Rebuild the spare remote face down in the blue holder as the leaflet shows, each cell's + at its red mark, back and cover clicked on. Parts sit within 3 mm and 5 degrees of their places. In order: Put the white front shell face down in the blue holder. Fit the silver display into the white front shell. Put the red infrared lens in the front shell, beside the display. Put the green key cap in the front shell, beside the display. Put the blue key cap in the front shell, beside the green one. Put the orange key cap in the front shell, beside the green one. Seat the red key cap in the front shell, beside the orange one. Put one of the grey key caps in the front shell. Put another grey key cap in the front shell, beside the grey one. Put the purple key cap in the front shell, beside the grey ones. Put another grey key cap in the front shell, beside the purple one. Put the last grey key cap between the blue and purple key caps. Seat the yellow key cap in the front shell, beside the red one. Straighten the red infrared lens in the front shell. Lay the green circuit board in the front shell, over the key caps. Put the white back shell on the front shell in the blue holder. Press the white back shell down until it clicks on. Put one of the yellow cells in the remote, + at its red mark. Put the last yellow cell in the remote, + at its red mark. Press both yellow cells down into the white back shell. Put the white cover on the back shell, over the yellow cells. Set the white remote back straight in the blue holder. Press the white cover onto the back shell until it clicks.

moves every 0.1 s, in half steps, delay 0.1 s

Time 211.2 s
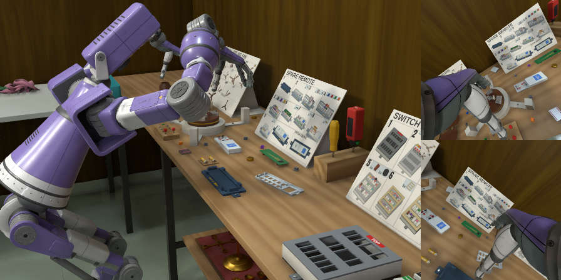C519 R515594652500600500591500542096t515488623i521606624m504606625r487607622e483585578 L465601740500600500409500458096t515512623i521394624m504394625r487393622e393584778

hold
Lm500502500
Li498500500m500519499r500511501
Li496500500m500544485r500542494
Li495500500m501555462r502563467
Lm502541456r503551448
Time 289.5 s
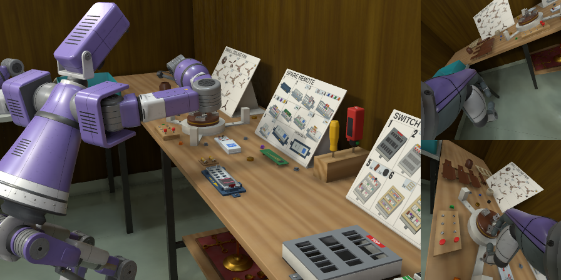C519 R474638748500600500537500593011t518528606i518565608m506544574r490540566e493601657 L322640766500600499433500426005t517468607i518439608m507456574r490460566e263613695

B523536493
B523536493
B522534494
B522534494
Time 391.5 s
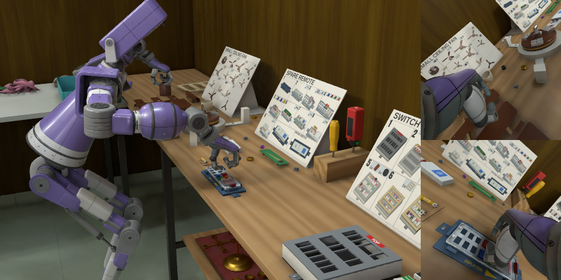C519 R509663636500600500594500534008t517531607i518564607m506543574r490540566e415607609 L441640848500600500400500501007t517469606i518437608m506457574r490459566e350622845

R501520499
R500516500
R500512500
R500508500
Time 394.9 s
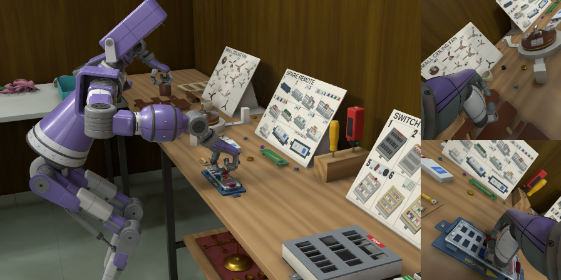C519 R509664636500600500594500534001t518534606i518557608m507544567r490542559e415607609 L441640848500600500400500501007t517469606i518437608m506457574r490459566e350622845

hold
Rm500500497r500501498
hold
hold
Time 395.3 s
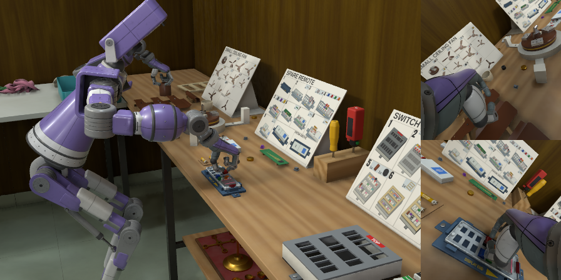C519 R509664636500600500594500534001t518535606i520557609m507544563r490543557e415607609 L441640848500600500400500501007t517469606i518437608m506457574r490459566e350622845

R500498500493500498500
R500498500485500495500
R500500503479500492500
R500502503478502490500
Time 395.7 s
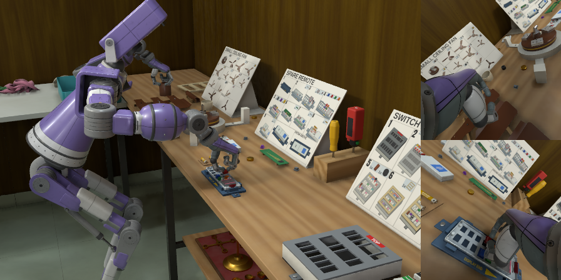C519 R509664635502600493594500534001t518535606i520557609m507544563r490543556e415607609 L441640848500600500400500501007t517469606i518437608m506457574r490459566e350622845

R499506501482502492500
R500510500489500496500
R500512500
R500510500
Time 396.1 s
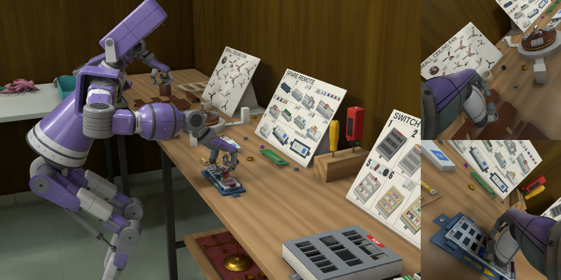C519 R510665635507598482594500533001t518535606i520557609m507544563r490543556e415607609 L441640848500600500400500501007t517469606i518437608m506457574r490459566e350622845

R496506498
hold
R496504498
R497502500
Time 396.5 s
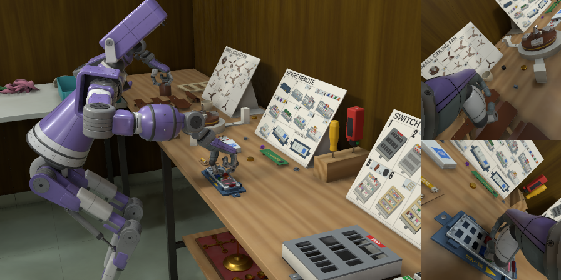C519 R509666635507598482594500534001t518535606i520557609m507544563r490543556e414607609 L441640848500600500400500501007t517469606i518437608m506457574r490459566e350622845

R499502501
R500502503503500500500
R501502504506500500500
R500502503508500503500
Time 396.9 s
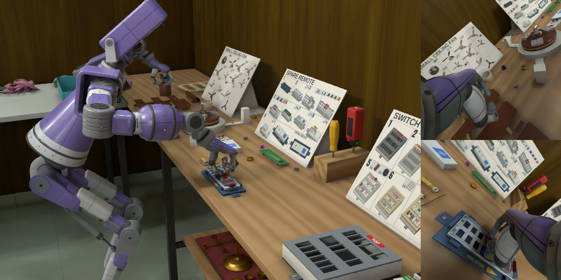C519 R509666635506598483594500533001t518535606i520557609m507544563r490543556e414607609 L441640848500600500400500501007t517469606i518437608m506457574r490459566e350622845

R501502501510500505500
R501502501511500504500
hold
R500502500
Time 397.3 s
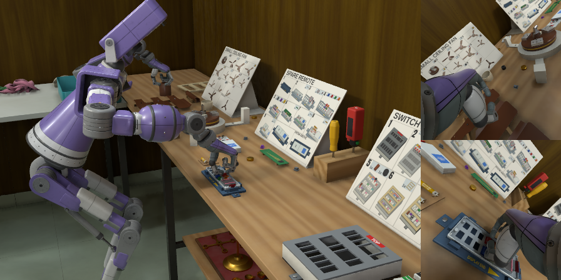C519 R509666636504599490594499533001t518535606i520557608m507544563r490543556e414607609 L441640848500600500400500501007t517469606i518437608m506457574r490459566e350622845

hold
hold
Rt501504499i500496498
Rt500501500i500499500
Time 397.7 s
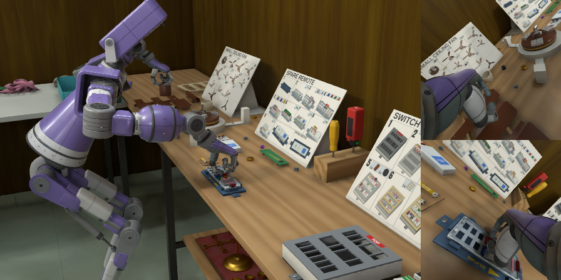C519 R509666636504599490594499533001t518535606i520557608m507544563r490543556e414607609 L441640848500600500400500501007t517469606i518437608m506457574r490459566e350622845

Rt500499500i500501500
Rt500498500i500502500
Rt500497500i500503500
Rt500496500i500504500
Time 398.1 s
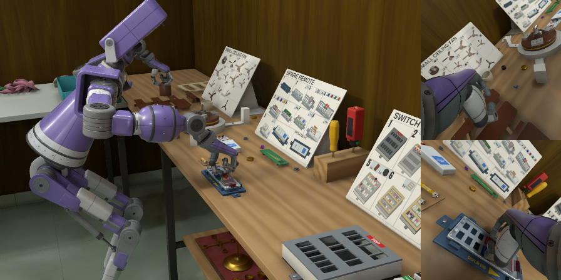C519 R509667636504599490594499533002t517533606i519557608m507544563r490543556e414607609 L441640848500600500400500501007t517469606i518437608m506457574r490459566e350622845

Ri500505500
R500500500t500497500
Ri500502501
Ri500500501
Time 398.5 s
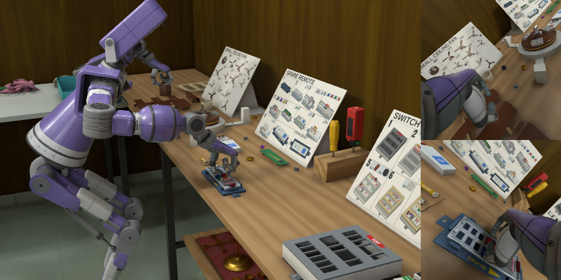C519 R509667636504599490594499533008t517530605i519562608m507544563r490543556e414607609 L441640848500600500400500501007t517469606i518437608m506457574r490459566e350622845

hold
hold
hold
hold
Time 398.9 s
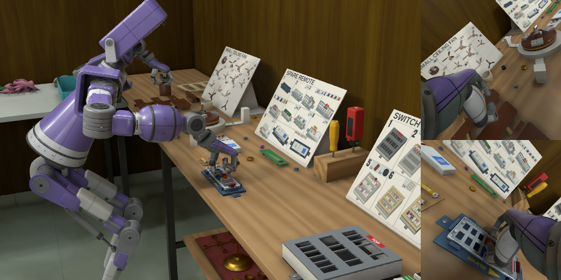C519 R509666636504599490594499533009t517530606i519562609m507544563r490543556e414607609 L441640848500600500400500501007t517469606i518437608m506457574r490459566e350622845

R500496500t500496501i499504499m500499505r500498504
R500488500m500499506r500499505
R503470500500502500500t500497501i498503499m500500506r500499505
R507452502500504500500t500502500m500500506r500499505
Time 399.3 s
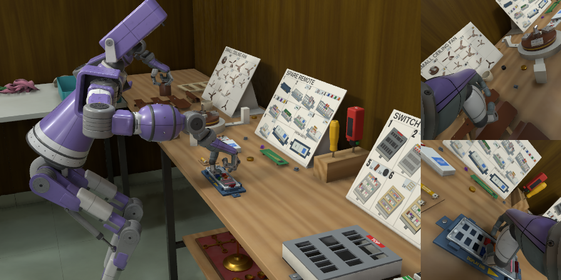C519 R509664636504599490594499533014t517526607i518566608m507543569r490542561e414607609 L441640848500600500400500501007t517469606i518437608m506457574r490459566e350622845

R518434505501514501500m500500505r500499504
R535424509501526501500i500499500r500499503
R560436516504542502500m500500502r500499502
R584456522506556500500e595496526
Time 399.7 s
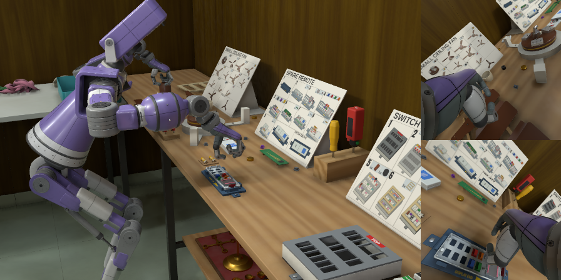C519 R516650638502600491599500516011t517528606i517565607m507543573r490540565e421607611 L441639848500600500400500501007t517469606i518437608m506457574r490459566e350622845

R600478526506568500500e612490540
R607490528504572499500e625492557
R610500531504574499500e624498572
R612504530504574499500e623500588
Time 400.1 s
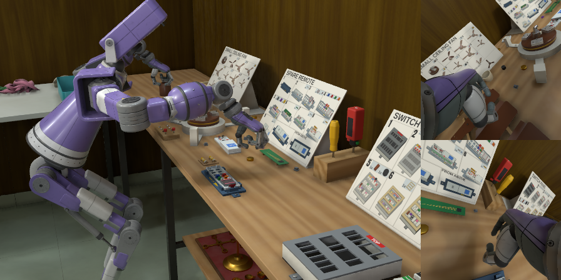C519 R537647643498600497594501467010t517529606i518565607m507543574r490540566e446606621 L441639848500600500400500501007t517469606i518437608m506457574r490459566e350622845

R607516528503568497500e616504601
R602532528502558496500e605510610
R591554524499542496500e585516609
R579570521499528496500
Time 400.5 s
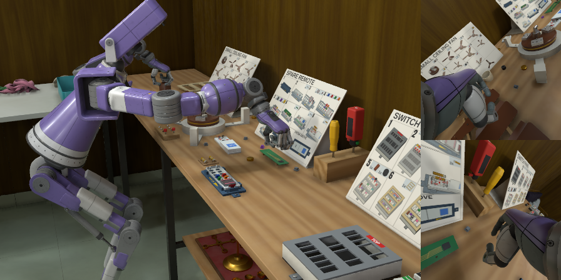C519 R558653649498600500573502432010t517529606i518565607m507543574r490540566e468607643 L441640848500600500400500501007t517469606i518437608m506457574r490459566e350622845

R559564515499516496500
R539548511500510497500
R520526504
hold
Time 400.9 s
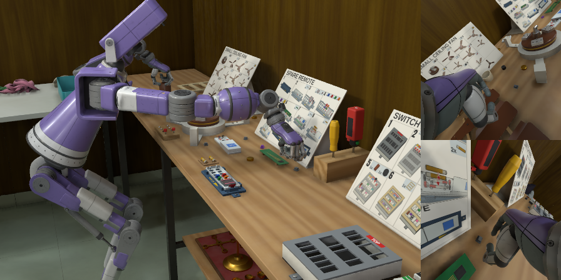C519 R567662652499600501567501425010t517529606i518565607m507543574r490540566e475611658 L441640848500600500400500501007t517469606i518437608m506457574r490459566e350622845

hold
hold
R506508500
R513514502499498499500
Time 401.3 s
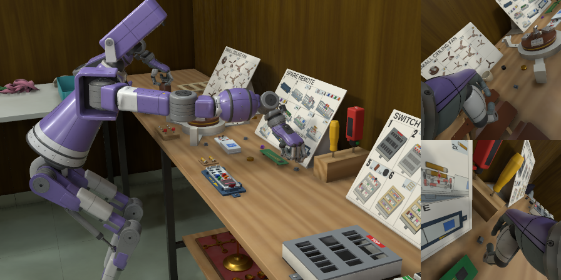C519 R567663651500600501567501426010t517529606i518565607m507543574r490540566e475612658 L441639848500600500400500501007t517469606i518437608m506457574r490459566e350622845

R518522503
R518528500497498500500
R511530501
R506526500
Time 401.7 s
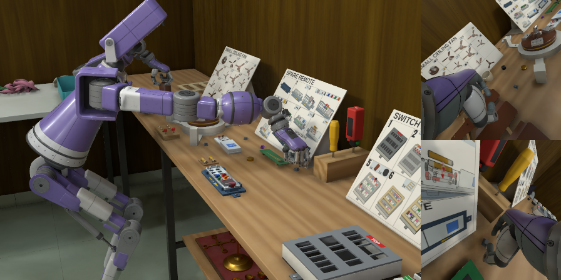C519 R570668652500600500568500426010t517529606i518565607m507543574r490540566e478614666 L441640848500600500400500501007t517469606i518437608m506457574r490459566e350622845

R503516500
R501510501
R500506500
hold
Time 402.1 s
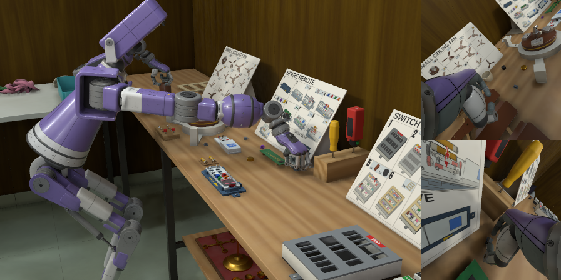C519 R571671652500600499568499426010t517529606i518565607m507543574r490540566e478615668 L441640848500600500400500501007t517469606i518437608m506457574r490459566e350622845

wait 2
Rt500504500i500495500
hold
R501500501t500504500i501495500
Ri501495500
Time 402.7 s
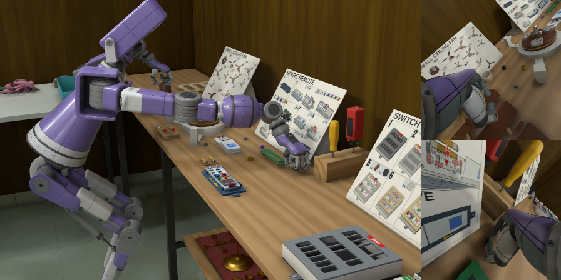C519 R571671651500600499568499426005t518532606i518561608m507543574r490540566e478615668 L441640848500600500400500501007t517469606i518437608m506457574r490459566e350622845

Rt500502500i501495500
Rt500502500i500495500
Rt500500499i500499499
Rt501503497i501497497m500500498r500501498
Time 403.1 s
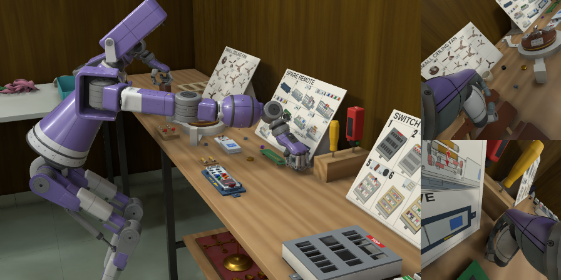C519 R571671652500600499568499426002t517533607i518557608m507543574r490540566e478615668 L441640848500600500400500501007t517469606i518437608m506457574r490459566e350622845

Rt501506496i501495496m500500497r500500497
Rm500500497r500500497
Rt500507498i501492497m500500497r500500497
Rt500507497m500500497r500500497
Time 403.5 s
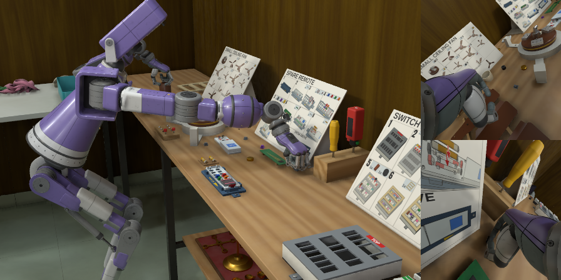C519 R571671652500600499568499426001t518534606i518557607m507543571r490540563e478615668 L441640848500600500400500501007t517469606i518437608m506457574r490459566e350622845

Rm500500497r500500497
Rm500500497r500500497
hold
Rm500500497r500501497
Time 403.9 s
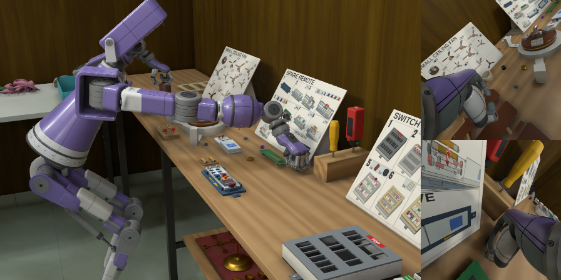C519 R571671652500600499568499426001t518534606i518557608m507543567r490540559e478615668 L441640848500600500400500501007t517469606i518437608m506457574r490459566e350622845

hold
Rm500500497
Ri502492495m500501498r500501499
hold
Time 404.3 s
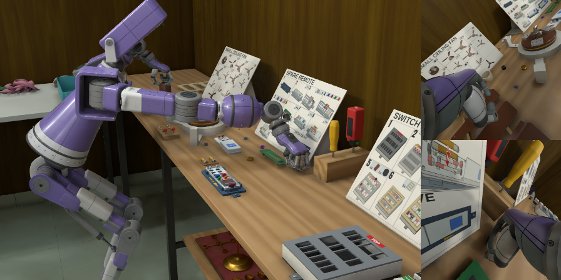C519 R571671652500600499568499426001t518534606i518557608m507544564r490541557e478615668 L441640848500600500400500501007t517469606i518437608m506457574r490459566e350622845

hold
R500498500
R500496500
R500488500
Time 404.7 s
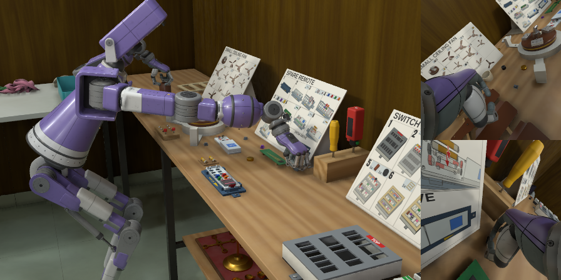C519 R571671652500600499568499426001t518534606i519557608m507544563r490542556e478615668 L441640848500600500400500501007t517469606i518437608m506457574r490459566e350622845

R497478500
R494462500500498500500
R490446498500494500500
R483434502499488501500
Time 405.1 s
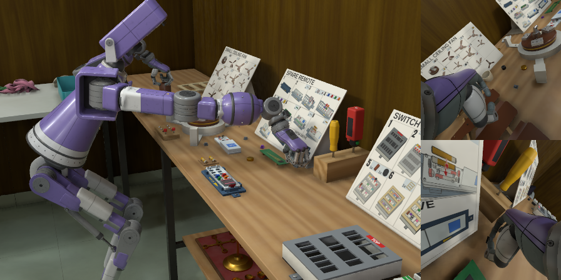C519 R570665652500600499568499427001t518534606i519557608m507544563r490542556e477612662 L441640848500600500400500501007t517469606i518437608m506457574r490459566e350622845

R474430507499484501500e477464435
R461432516498480504500
R447444525498474504500
R440462537498470504500
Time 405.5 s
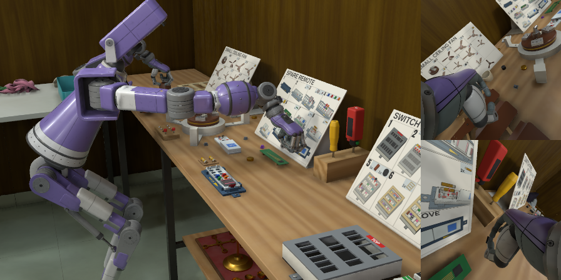C519 R564651654499600497577499436001t518534606i519557608m507544563r490542556e471606648 L441640848500600500400500501007t517469606i518437608m506457574r490459566e350622845

R432478547497466505500
R427492554496464504500
R426498555496464504500
R425502548496464504500e466496458
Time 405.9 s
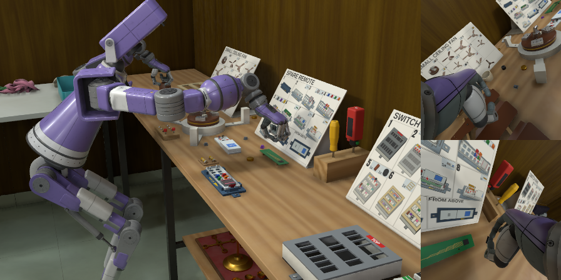C519 R550647664499600493590498457001t518534606i519557608m507544563r490542556e462606636 L441640848500600500400500501007t517469606i518437608m506457574r490459566e350622845

R430500532496464504500
R434500513496464504500
R438500493496462504500
R445502471496462504500
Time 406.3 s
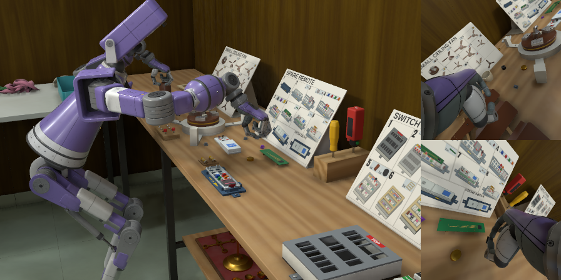C519 R535647669500599489598498481001t518534606i519557608m507544563r490542556e453605627 L441639848500600500400500501007t517469606i518437608m506457574r490459566e350622845

R447502456494462502500
R448502447496464501500
R447504446496466501500
R448514450496468501500
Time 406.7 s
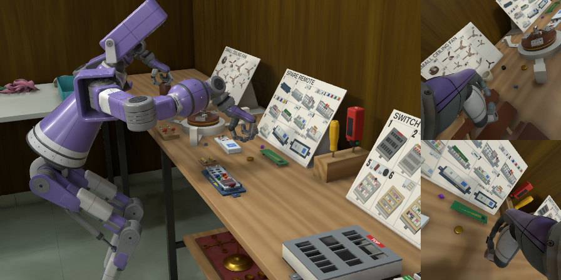C519 R524647660502599485600499507001t518534606i519557608m507544563r490542556e438606617 L441640848500600500400500501007t517469606i518437608m506457574r490459566e350622845

R444524458497470500500
R444538470497476500500
R443550478497480500500
R447556488497486500500
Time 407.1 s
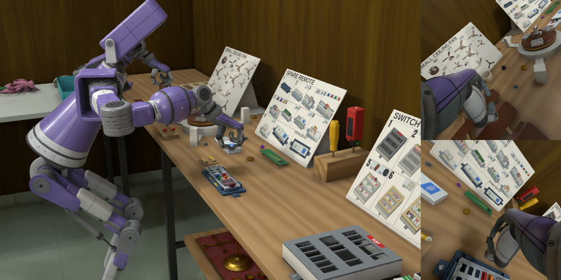C519 R513653652506598483596499527001t518534606i519557608m507544563r490542556e423608611 L441639848500600500400500501007t517469606i518437608m506457574r490459566e350622845

R456550496500490500500
R469538501501494501500
R479526500
R489514499500498500500
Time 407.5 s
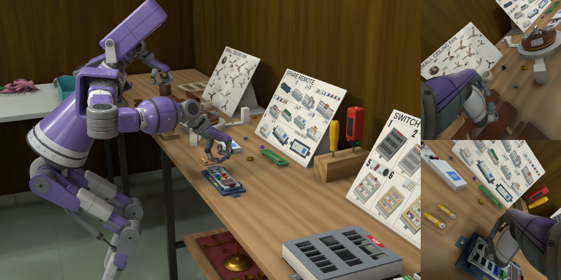C519 R505662651507598483594499533001t518534606i519557608m507544563r490542556e416608610 L441640848500600500400500501007t517469606i518437608m506457574r490459566e350622845

hold
hold
hold
R503504497
R504508496499500501500
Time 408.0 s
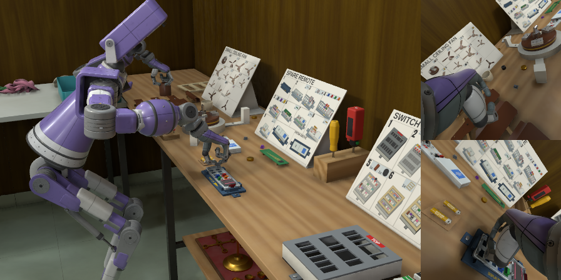C519 R504664651507598483594499534001t518534606i519557608m507544563r490542556e415608609 L441640848500600500400500501007t517469606i518437608m506457574r490459566e350622845

R503512497
R501514499
R500512500t502507497m500501499r500501500
R497508500
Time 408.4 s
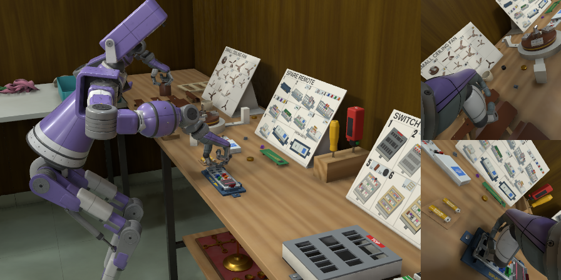C519 R504666650507598482594500534001t518534606i519557608m507544563r490542556e416608610 L441640848500600500400500501007t517469606i518437608m506457574r490459566e350622845

R496504498
R496502498
hold
R499502501
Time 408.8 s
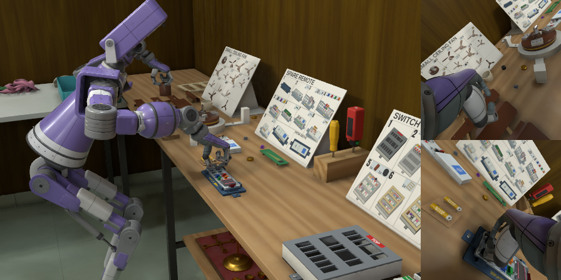C519 R504666650507598482594500534002t519534606i519557608m507545562r490543556e416608609 L441640848500600500400500501007t517469606i518437608m506457574r490459566e350622845

R500504503
R500504503503500500500
R501504504507500502500
R500502503508500503500
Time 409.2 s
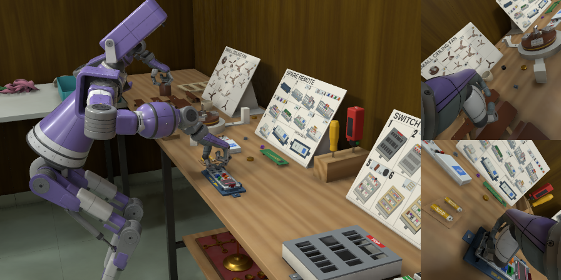C519 R504667651507599484594499534002t519534606i519556607m507545562r490543556e415608609 L441640848500600500400500501007t517469606i518437608m506457574r490459566e350622845

R500502503510500505500
R500504500510500505500
hold
hold
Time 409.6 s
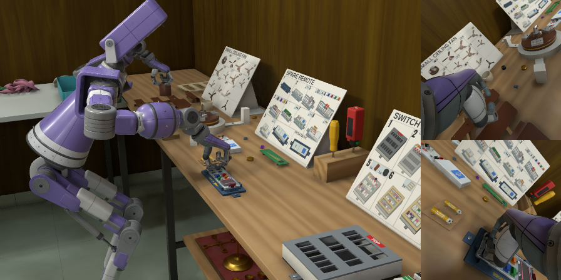C519 R504667651504599490594499534002t519534606i519556607m507545562r490543556e415608609 L441640848500600500400500501007t517469606i518437608m506457574r490459566e350622845

R500502500500500500500
hold
Rt500506497i501494497
Rt500502499i500498499
Rt500499500i500501500
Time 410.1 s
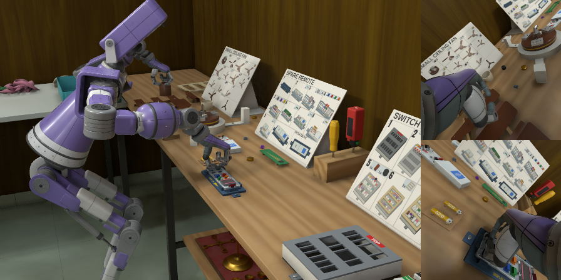C519 R504667651504599490594499534002t519534606i520556607m507545562r490543556e415608609 L441640848500600500400500501007t517469606i518437608m506457574r490459566e350622845

Rt500498500
Rt500498500i500502500
Rt500497500i500503500
Rt500497500i499504501
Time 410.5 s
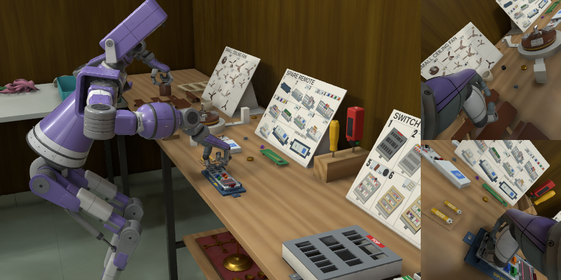C519 R504667651504599490594499534005t519531606i520558607m507545562r490543556e415608609 L441640848500600500400500501007t517469606i518437608m506457574r490459566e350622845

Rt500498500
Rt500501500i500503501
hold
hold
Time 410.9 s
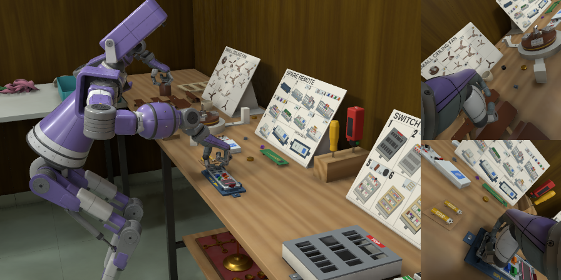C519 R504667651504599490594499534007t519531607i519561607m507545562r490543556e415608609 L441640848500600500400500501007t517469606i518437608m506457574r490459566e350622845

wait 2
R500496500t500498500i499506501m500499504r500499503
R500488500t499498500i498507501m500499506r500499505
R501468501500502500500i498505501r500499505
R504448507500504500500i499500500m499500506r500499505
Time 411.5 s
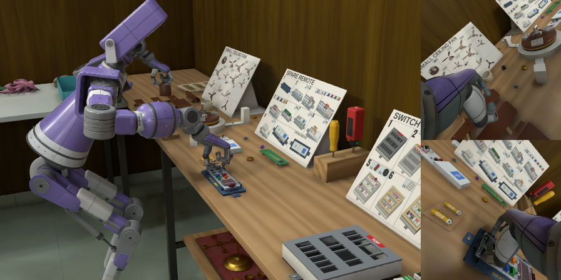C519 R504664651504599490594499533012t518529606i518567608m507544568r490542561e415608609 L441640848500600500400500501007t517469606i518437608m506457574r490459566e350622845

R509430522501510501500t499500500m499500505r500499505
R516422542501516501500i500498500m500499505r500499504
R524436572504526502500e574490517
R533454601504534502500e604486531
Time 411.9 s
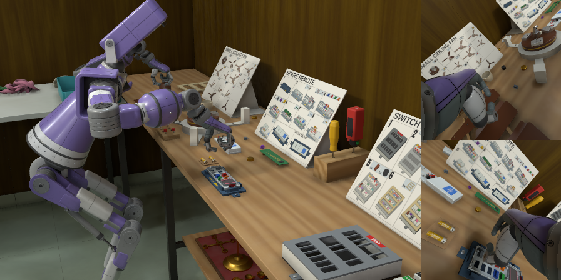C519 R507650659502600491598500522011t517529606i518565608m506543573r490541566e423607611 L441639848500600500400500501007t517469606i518437608m506457574r490459566e350622845

R541478619504536502500
R543494630503538500500
R543500633504540499500
R543500636504540499500e632490610
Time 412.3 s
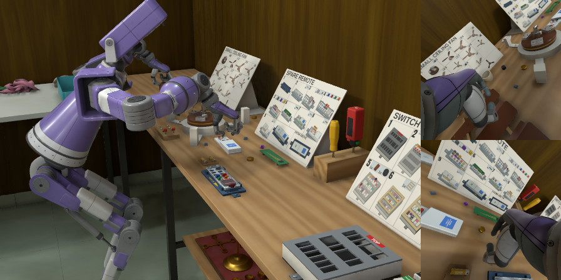C519 R515647685500600494600500495010t517529606i518565608m507543574r490541566e451606625 L441640848500600500400500501007t517469606i518437608m506457574r490459566e350622845

R544500635506540500500
R543502633504538499500
R540514630504534499500
R539526626503532497500e565508634
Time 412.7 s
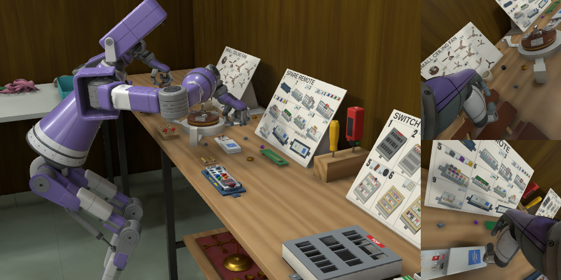C519 R524648713498600498595501468010t517529606i518565608m507543574r490541566e473605651 L441640848500600500400500501007t517469606i518437608m506457574r490459566e349621845

R534550608503526497500e546518622
R528566590503518497500e528530598
R519562561503510497500
R513548539
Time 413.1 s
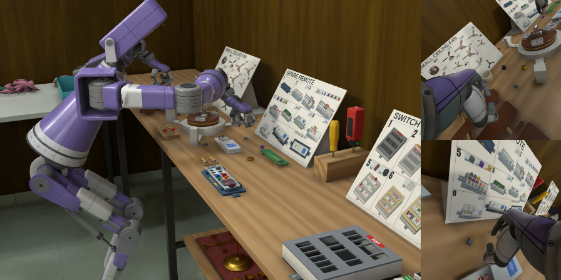C519 R530659732499600500589501455010t517529606i518565608m507543574r490541566e480610673 L441640848500600500400500501007t517469606i518437608m506457574r490459566e350622845

R506528519501502499500
hold
hold
hold
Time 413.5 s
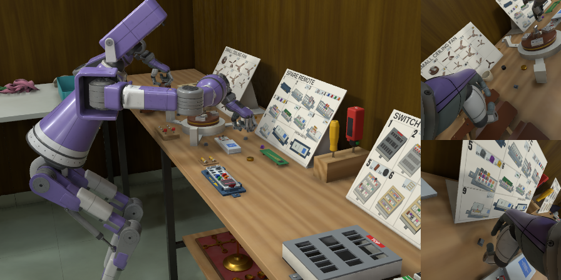C519 R531662734500600500589501454010t517529606i518565608m507543574r490541566e480612675 L441640848500600500400500501007t517469606i518437608m506457574r490459566e350622845

R505512503
R511524506499498499500
R512534508
R508534506
